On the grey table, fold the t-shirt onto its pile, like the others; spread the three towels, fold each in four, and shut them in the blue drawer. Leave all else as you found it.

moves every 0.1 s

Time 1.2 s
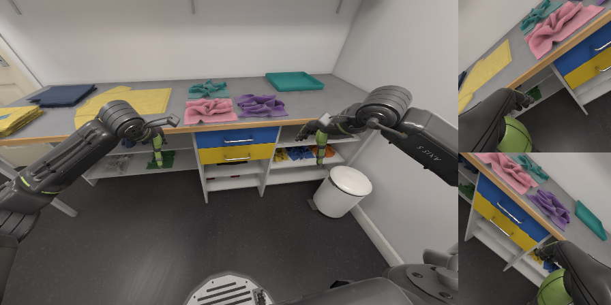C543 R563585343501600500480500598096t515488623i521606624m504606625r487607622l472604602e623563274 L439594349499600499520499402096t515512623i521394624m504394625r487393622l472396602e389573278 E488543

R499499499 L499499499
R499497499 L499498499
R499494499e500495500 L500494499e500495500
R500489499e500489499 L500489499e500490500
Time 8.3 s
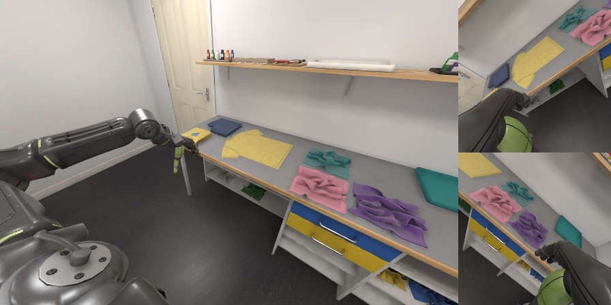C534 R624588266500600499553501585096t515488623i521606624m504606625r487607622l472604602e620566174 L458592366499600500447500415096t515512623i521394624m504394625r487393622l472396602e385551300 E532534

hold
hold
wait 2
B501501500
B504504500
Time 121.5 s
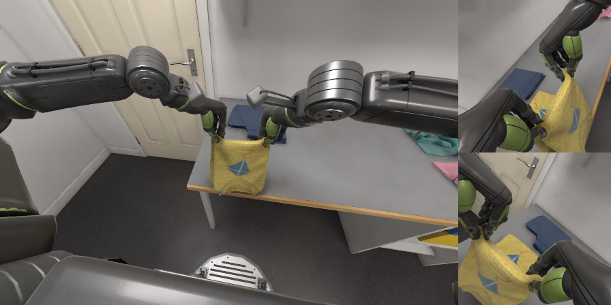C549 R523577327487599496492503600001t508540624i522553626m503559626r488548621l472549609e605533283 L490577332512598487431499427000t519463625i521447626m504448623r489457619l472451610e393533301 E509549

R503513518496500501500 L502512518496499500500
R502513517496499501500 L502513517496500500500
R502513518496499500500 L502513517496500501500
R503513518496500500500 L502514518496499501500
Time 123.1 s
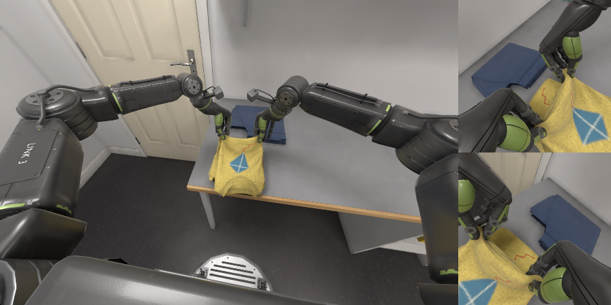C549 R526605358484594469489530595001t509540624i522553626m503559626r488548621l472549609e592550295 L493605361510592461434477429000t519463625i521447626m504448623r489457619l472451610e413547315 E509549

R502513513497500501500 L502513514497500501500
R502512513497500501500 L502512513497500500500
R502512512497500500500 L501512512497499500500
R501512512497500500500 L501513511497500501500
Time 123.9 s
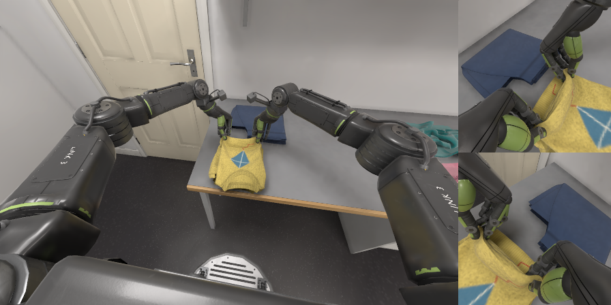C549 R527616369483590459488539591001t509540624i522553626m503559626r488548621l472549609e579558301 L495616372509587452434469431000t519463625i521447626m504448623r489457619l472451610e428557320 E509549

R501510508498500500500 L501510508498500501500
R501509508498500500500 L501509508498500500500
R502508507498500500500 L501508506498500500500
R501504503 L500505503
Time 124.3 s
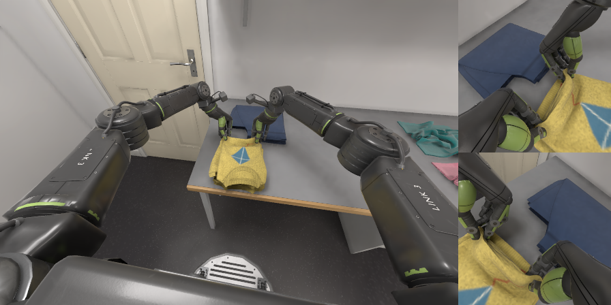C549 R528621373482588456488542590001t509540624i522553626m503559626r488548621l472549609e571561303 L495621376509585449435466432000t519463625i521447626m504448623r489457619l472451610e436560321 E509549

hold
hold
hold
hold
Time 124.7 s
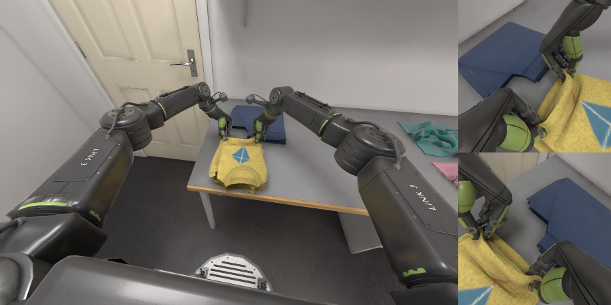C549 R528621373483588456488542590001t509540624i522553626m503559626r488548621l472549609e571561303 L495621377509585449435466432000t519463625i521447626m504448623r489457619l472451610e437561321 E509549

hold
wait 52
R501499500 L501499501
R502499501 L501498503
R502499502 L501498504
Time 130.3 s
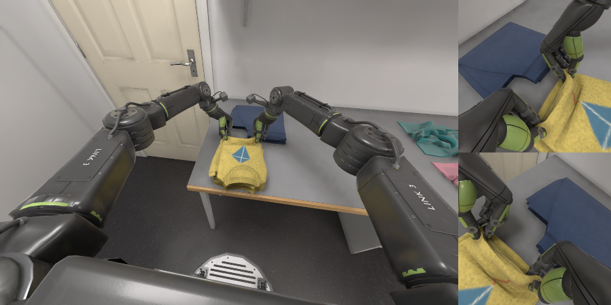C549 R528621374483588456488542590001t509540624i522553626m503559626r488548621l472549609e570561303 L495621378509585449435466432000t519463625i521447626m504448623r489457619l472451610e439561321 E509549

R502499502 L501498505
R502498503 L501499505
R503498503 L501499505
R503498502 L501498504
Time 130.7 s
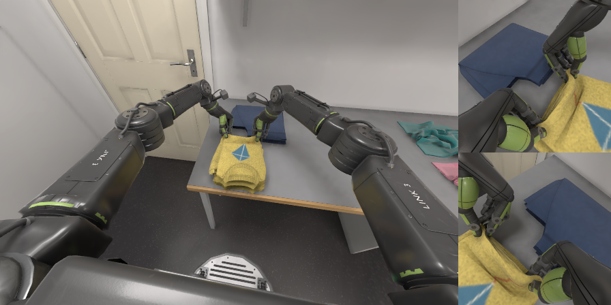C549 R529621376482588456488542590001t509540624i522553626m503559626r488548621l472549609e567561303 L496621381509585448435466432000t519463625i521447626m504448623r489457619l472451610e446561321 E509549

R502499501 L501498503
R501499500i496473486
hold
hold
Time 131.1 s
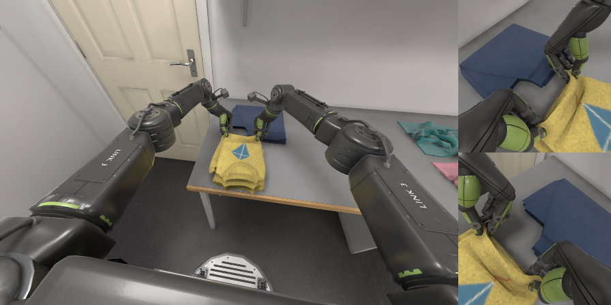C549 R529621377482588456488542590001t509540624i522553626m503559626r488548621l472549609e565561304 L496621382509585449435466433000t519463625i521447626m504448623r489457619l472451610e452561321 E509549

hold
R501498499502500500500t512544474m502484493 L499498498502500500500t502456475l500499500
R501498499504500500500t510532484i498483492m502490495r499505501l499505501 L499498498504500500500t500468484i498519491m500502498r499494502l499495500
R501498500505500499500t507506496i499502498m501502498r499515501l499514501 L499498499505499500500t497493496i499499498m500490501r499485502l498485501
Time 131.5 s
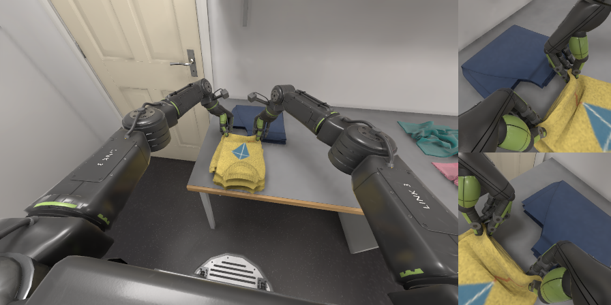C549 R529621377483589459488540591001t508540624i520553626m503559626r488548621l472550610e568561303 L496621383509587451435468432000t519463625i521447627m504448623r488456619l472450609e447561321 E509549

R501498500505500499500t507486500i501516500m501510499r500519501l500520500 L500497499506499499500t496512500i500485500m500484502r498474503l499478501
R501497501507500499500t508483501i504516500m500511500 L500497500507500499500t495516500i500482499m500484501r500482501l501483500
R500497501508500499500t505481501i503515499m500510500r501510499l501507499 L500497501508500499500t496518501i500485498m500489501
R501496502510500499500t501491501i501506499m500504500r500505499l501505499 L501496502510500498500t499508500i500494499m500496500r501495500l501496499
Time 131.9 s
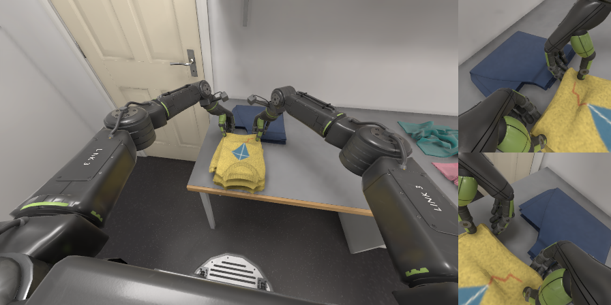C549 R530620378484593468489531594030t515525624i521570626m504570625r488567622l472569610e574561302 L496621384510591460435476428031t515475624i521429626m504430625r487433622l472430610e438560321 E509549

R501495503512500498500t500498501i500501500e515495496 L501494503512500498500t500501500i500501500r500496500e481495499
R500494505513500498500t499502500i499498500m500499500 L502493505513500498500
R501494508513500499500 L502493507513500498500
R502492508512500499500i500499500 L501491507512500498500
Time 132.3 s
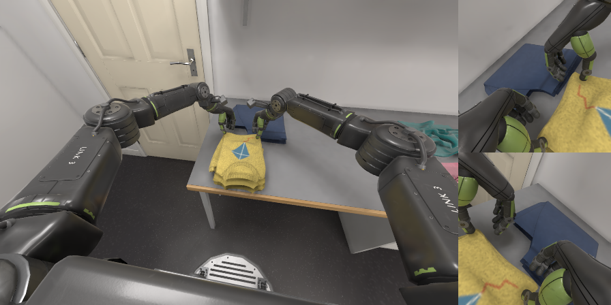C549 R530618382487598486489513599032t515523624i521570625m504570625r487570621l472572609e580558300 L497618388513597478434492425032t515477624i521430626m504429625r488429622l472427610e430557321 E509549

R502490505511500498500 L501490505510500498500
R501486501508500499500 L500487501508500499500
R502484498505500500500 L498484499505500499500
R503481497503500500500 L497481498503500500500
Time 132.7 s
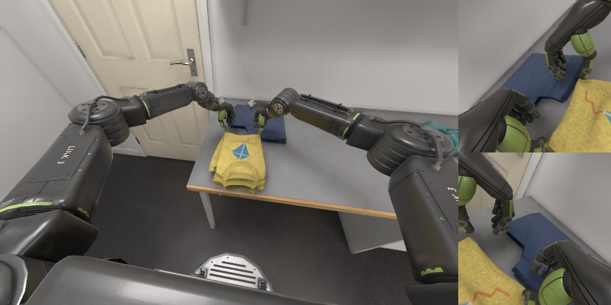C549 R531613384489599498489500599031t515524624i521570625m504570625r487570621l472572609e584556298 L497613390515598490434502425032t515476624i521430626m504429625r488429622l472427610e424555319 E509549

R503479497502500499500 L497479498503500500500
R503479497502500499500e505489499 L497479497e494489499
R503481497502500500500e504489497 L496481497502500499500e495489499
R502488497 L498488498
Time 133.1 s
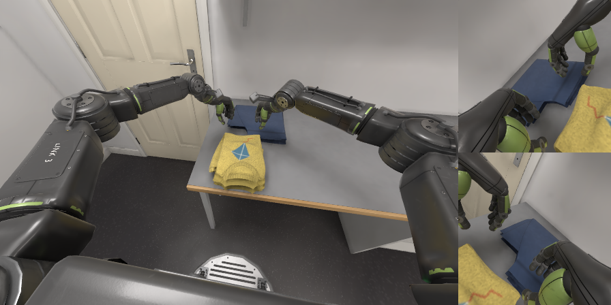C549 R532605383489599502489497599031t515524624i521570625m504570625r487570621l472572609e587551297 L495605389515599493434505425032t515476624i521430626m504429625r488429622l472427610e421550318 E509549

hold
hold
hold
R504499493501496499500t500493500i500506500m500506500r500507500l500507500 L494499495501503501500t500506500i500494500m500494500r500494500l500494500
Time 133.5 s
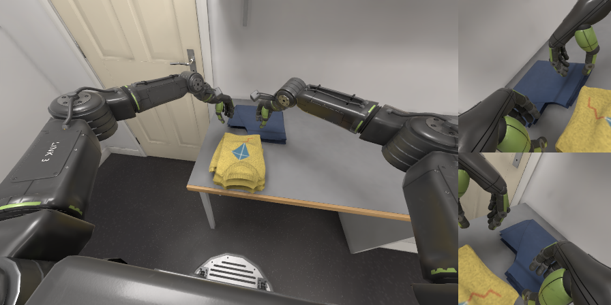C549 R532604383489599502489497599031t515524624i521570625m504570625r487570621l472572609e587551297 L495604389516599494434506425032t515476624i521430626m504429625r488429622l472427610e421550318 E509549

R509499488501491499500t500481500i500518500m500518500r500515501l500518500 L487499490501507502500t500518500i500482500m500482500r500485500l500483499
R511499485501489499500t500471500i500529500m500525501r500526501l499524497 L484498488502508502500t500529500i500471500m500477501r500475501l499477497
R511499484500488499500t500471499i500529499m500529500r500526500l500521494 L485499487502509502500t500530499i500471499m500471500r500475500l500479494
R511499483500487498500r500518499 L485499486501509502500r500482499l501487494
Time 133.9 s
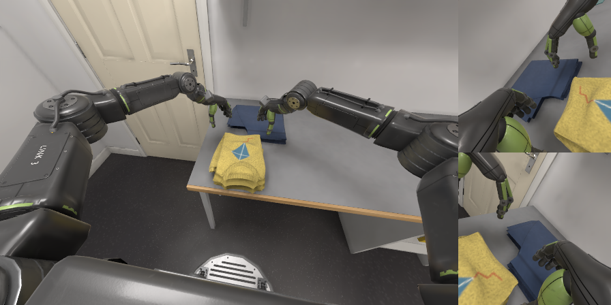C549 R537604378491600501474496596086t515496625i521598626m504595626r487595623l472596607e595552293 L489604385512599495425506434085t515503625i521402626m504405626r487405623l471404607e414551316 E509549

R511499483501486498500m500511499r500511499l500508496 L484499486501509502500i500492498r500489499l501492496
R511499482501486498500 L482499485502510502500r500493499
R511499481500486498500r500503500 L483499484502511502500r500496500
R511500479500485498500l500502499 L483500483502512502500
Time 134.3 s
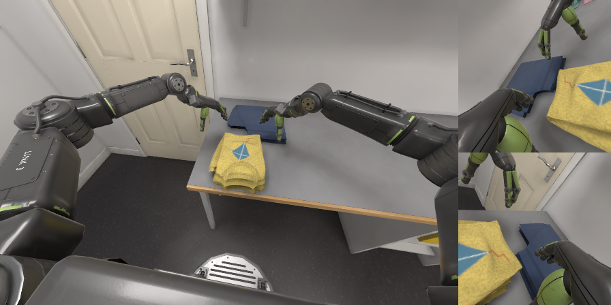C549 R541604370494600501454497589096t515488623i521605624m504606625r487606622l472604603e602553288 L481604379508600496416505446096t515512623i521394624m504394625r487393621l472397603e407552313 E509549

R511500478500484498500 L483500482502512503500
R511500478500483498500 L484500481502512503500
R510500476500483498500e513502488 L484500479502512503500e486499491
R509500475501483498500e512501488 L484500478502512503500e485499491
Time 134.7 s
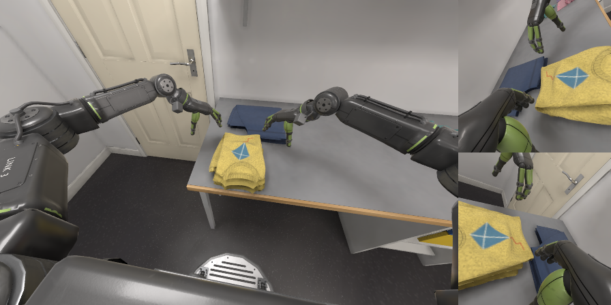C549 R546604360497600500433498574096t515488623i521605624m504606625r487607622l472604602e609554282 L474604371504600498407503463096t515512623i521394624m504394625r487393622l472396603e400552308 E509549

R509500475501482498500 L485499478502513503500e487500491
R507500474500482498500 L486500477501513502500
R506502472500483498500 L487503475501513502500
R506505469500483499500 L486505471501513501500
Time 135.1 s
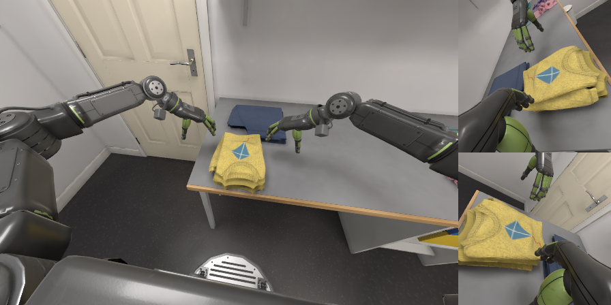C549 R549605349500600500416500553096t515488623i521605624m504606625r487607622l472604602e614556276 L467605362500600500402500482096t515512623i521394624m504394625r487393622l472396603e393553304 E509549

R506509465500484500500 L486507468500513500500
R505511464500484500500 L486511467500513500500
R504514465499484500500 L488514467500512501500
R503515470499484500500e507506489 L491515472499512501500e491503489
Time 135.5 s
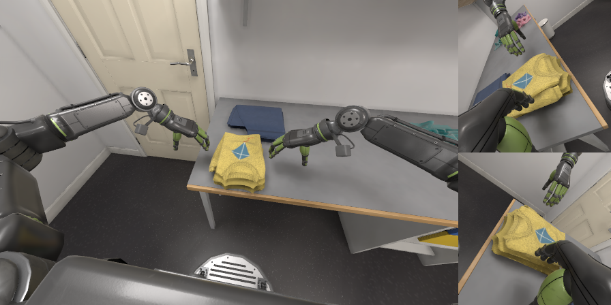C549 R551610334500600500405500531096t515488623i521605624m504606625r487607622l472604602e619560269 L461610348500600501400500501096t515512623i521394624m504394625r487393622l472396603e386556296 E509549

R503515477500485500500e504503494 L493516479499512500500e496503494
R501516487500490500500e501507497 L496517487500509500500
R499517493500495500500e499508500 L499519493500504500500
R498517497 L500519497
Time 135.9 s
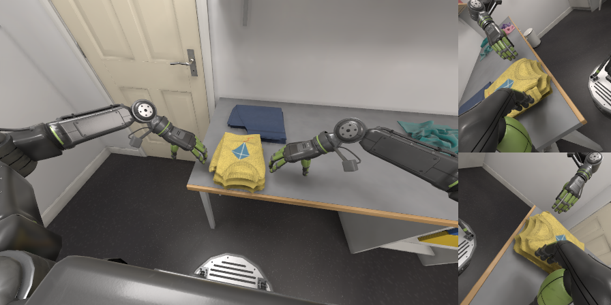C549 R552617327500600500401500515096t515488623i521605624m504606625r487606622l472604602e620562267 L459617341500600500401500514096t515512623i521394624m504394625r487393622l472396603e384558295 E509549

R498516498 L500519497
R498512498 L501515497
R497507498 L502510498
R498503499 L502504498
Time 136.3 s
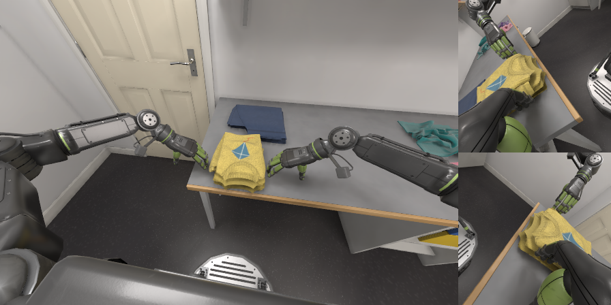C549 R551623327500600500401500515096t515488623i521605624m504606625r487606622l472604602e620564267 L459624341500600500401500514096t515512623i521394624m504394625r487393622l472396603e385560295 E509549

R498500499 L502501498
R498499499 L503499498
R498499499 L503498499
R498499499 L504498499
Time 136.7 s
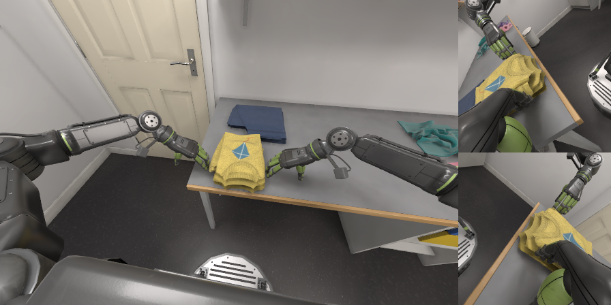C549 R550623327500600500401500515096t515488623i521605624m504606625r487606622l472604602e619564268 L460625340500600500401500514096t515512623i521394624m504394625r487393622l472396603e385561295 E509549

L505499498
R499499500 L505499498
R498499500 L505499498
L506499498
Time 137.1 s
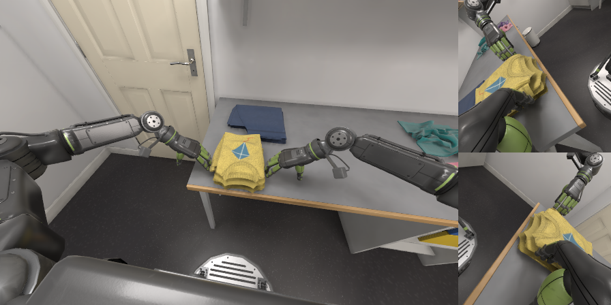C549 R549623327500600500401500515096t515488623i521605624m504606625r487606622l472604602e619564268 L462625340500600500401500514096t515512623i521394624m504394625r487393622l472396603e386561296 E509549

R499499499 L506499498
R499499499 L506499498
L506499499
R499499499 L506499499
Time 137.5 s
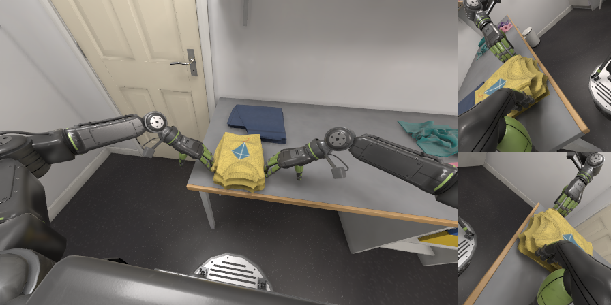C549 R549623327500600500401500515096t515488623i521605624m504606625r487606622l472604602e619565268 L465625339500600500401500514096t515512623i521394624m504394625r487393622l472396603e387561297 E509549

L505499499
R499499499 L505498498
R499498499 L505498498
L504499499m500499500
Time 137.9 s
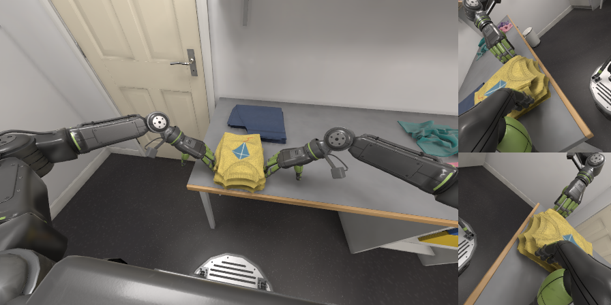C549 R548623327500600500401500515096t515488623i521605624m504606625r487606622l472604602e619565269 L467625339500600500401500514096t515512623i521394624m504394625r487393622l472396603e388561298 E509549

R500499500
hold
hold
hold
Lm500498500
hold
hold
hold
Lm500498499
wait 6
Lm499498500
hold
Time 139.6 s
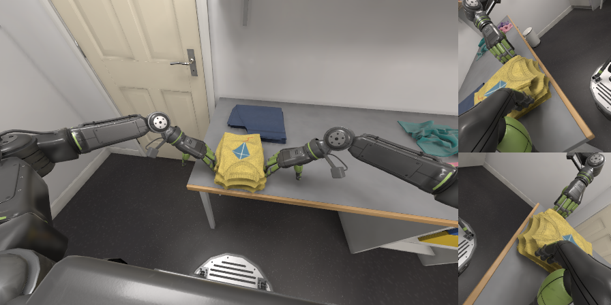C549 R548623327500600500401500515096t515488623i521605624m504606625r487606622l472604602e619565269 L468625339500600500401500514096t515512623i521394624m504393625r487393622l472396603e388561298 E509549

hold
Lm500499500
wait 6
R503498498 L497498500
R506497498 L493497500
R509496498 L490495500m500500499
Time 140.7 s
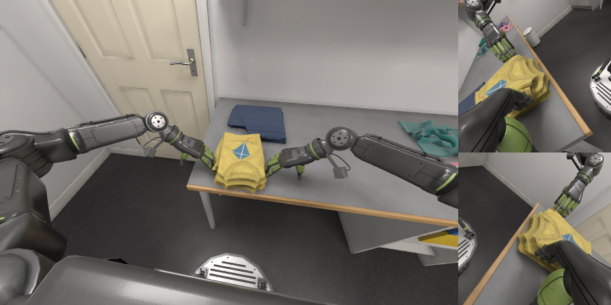C549 R550623327500600500401499515096t515488623i521605624m504606625r487606622l472604602e619564268 L466624340500600500401500514096t515512623i521394624m504393625r487393622l472396603e387561298 E509549

R510494497500501500500 L489492500500499500500m500501500
R512487497500504500500 L488484501500496500500e493489494
R514479497500506500500 L487477501500494500500e491488491
R517471496500508500500 L486468501500493500500e489489488
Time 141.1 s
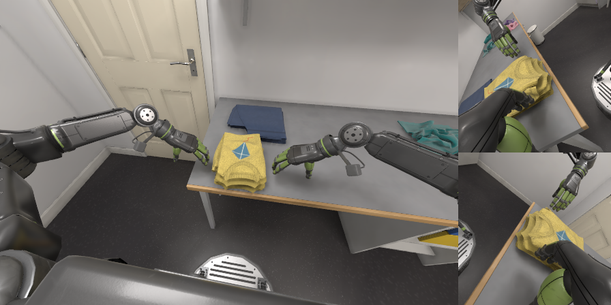C549 R556616326500600500402499522096t515488623i521605624m504606625r487606622l472604602e622562264 L460617340500600500400500508096t515512623i521394624m504394625r487393622l472396603e384558294 E509549

R519464496500509500500 L485463501500492500500e489486488
R521464495499510500500 L483462500500490500500
R523464496500511500500e509485481 L482462501500488500500
R526467496500514500500e509484479 L481466502499485500500
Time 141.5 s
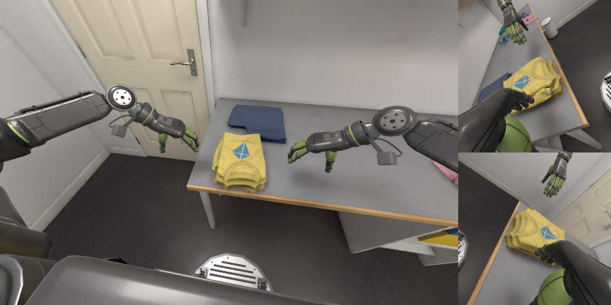C548 R565601325500600501407499538096t515488623i521605624m504606625r487606622l472604602e626556255 L452600342500600501400500491096t515512623i521394624m504394625r487393622l472396603e378552288 E509549

R529470496500517500500 L481469503499483500500
R530473496499518500500 L481472503500482500500
R531472496500518500500 L481472503500483500500
R531475496500516500500 L481475503500484500500
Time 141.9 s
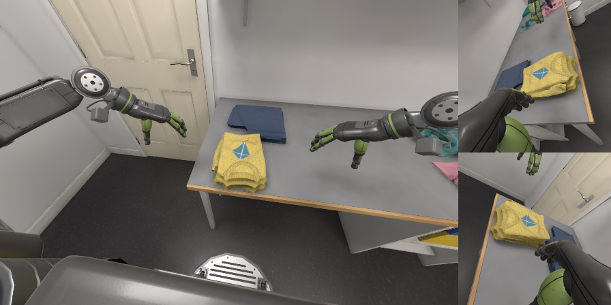C548 R579588323500600500421499561096t515488623i521605624m504606625r487606622l472604602e630551245 L444588344500600500406500465096t515512623i521394624m504394625r487393622l472396603e374549280 E509549

R530478496500514500500 L482478503500485500500
R527481497500513500500 L484482503500487500500
R524483497500511499500 L486484503500489500500
R514490498500506499500 L491490501
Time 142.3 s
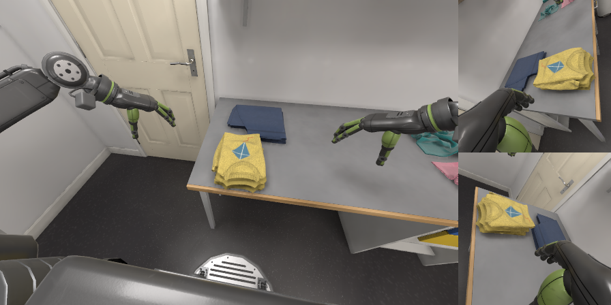C548 R590581323500600500433500574096t515488623i521605624m504606625r487606622l472604602e631550238 L437581345500600500415500448096t515512623i521394624m504394625r487393622l472396603e372548276 E509549

R505496499500502500500 L497496500500498500500
hold
hold
hold
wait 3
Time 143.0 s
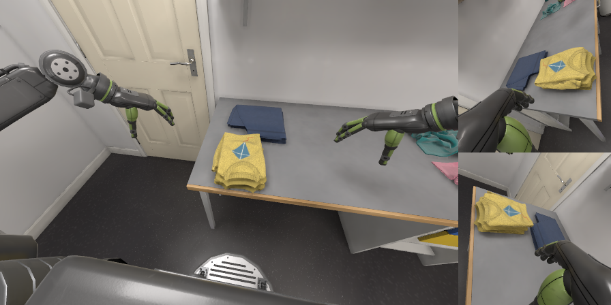C548 R591581323500600500434500575096t515488623i521605624m504606625r487606622l472604602e631550237 L437581345500600500415500448096t515512623i521394624m504394625r487393622l472396603e372548276 E509549

hold
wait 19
B500498500
B500494500
B500490500
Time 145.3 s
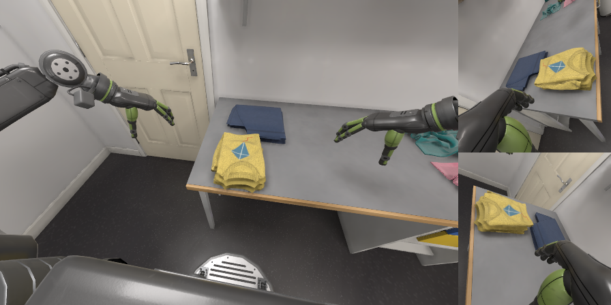C548 R591581322500600500434500575096t515488623i521605624m504606625r487606622l472604602e632550237 L437581345501600500415500448096t515512623i521394624m504394625r487393622l472396603e372548276 E509549

B500485500
B500481500
B501476500
B501472500
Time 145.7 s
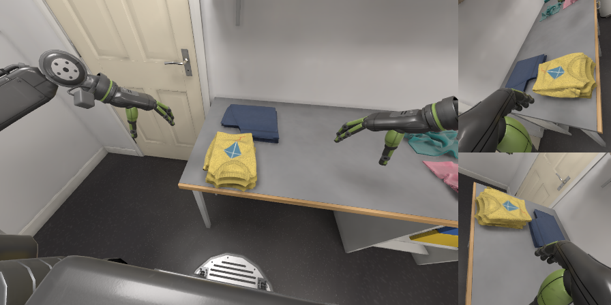C548 R591581323500600500434500575096t515488623i521605624m504606625r487606622l472604602e630550237 L437581345500600500415500448096t515512623i521394624m504394625r487393622l472396603e371548276 E509549

B500469500
B500465500
B501461500
B501457501
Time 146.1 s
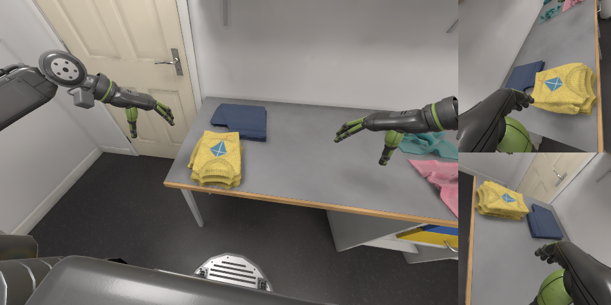C548 R591581323500600500434500575096t515488623i521605624m504606625r487606622l472604602e629550238 L437581345501600500415500448096t515512623i521394624m504394625r487393622l472396603e370548276 E509549

B501454501
B501451500
B501448500
B500445500
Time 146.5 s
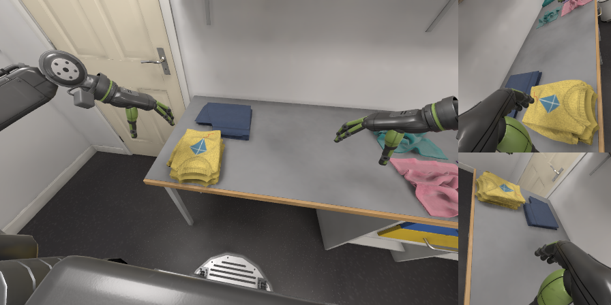C548 R591581323500600500434500575096t515488623i521605624m504606625r487606622l472604602e629550237 L437581345500600500415500448096t515512623i521394624m504394625r487393622l472396603e369548276 E509549

B500442500
B501440500
B501438500
B501436500
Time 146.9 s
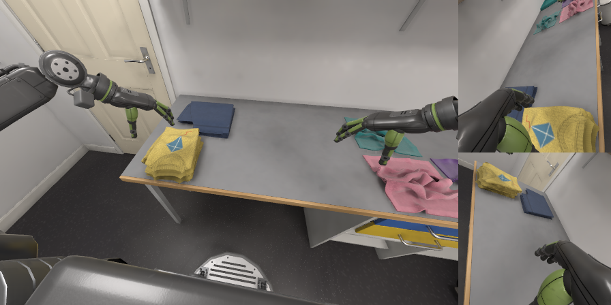C548 R591581323500600500434500575096t515488623i521605624m504606625r487606622l472604602e628550238 L437581345500600500415500448096t515512623i521394624m504394625r487393622l472396603e368548276 E509549

B501434500
B501432501
B501432501
B501432500
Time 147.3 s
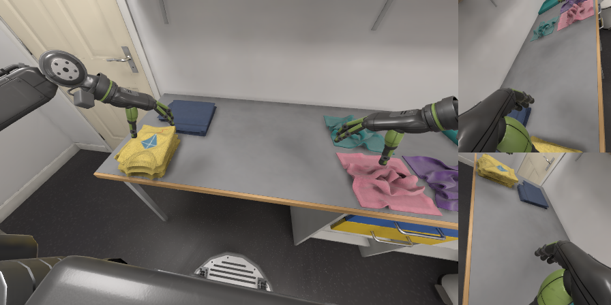C548 R591581323500600500434500575096t515488623i521605624m504606625r487606622l472604602e627550238 L437581345500600500415500448096t515512623i521394624m504394625r487393622l472396603e368548276 E509549

B501431500
B501430500
B501430500
B501431500
